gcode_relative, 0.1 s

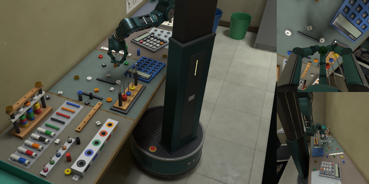R 96 324 136, 0 0 -100, -89 -45 0, 22, tips 0 -19 151, 17 10 151, -17 10 151. Base. Camera -1043 999 1008, 63 -45 -63, -58 -82 0

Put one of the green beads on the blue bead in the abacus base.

G91 G1 X-21.6 Y5.6 Z9.9 A0.3 B-0.3 C0.9 S7.0
